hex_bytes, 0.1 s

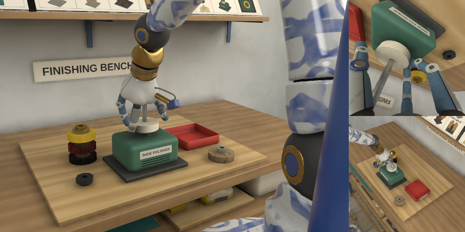R -99 263 761, -22 91 36, -84 1 -54, 63, tips 0 -94 142, 10 6 146, -10 6 147. Base. Camera 393, 1 30 95, 100 -2 0

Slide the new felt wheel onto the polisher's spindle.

8158047D08008008009658008008007FA7F37F7800800800800800800
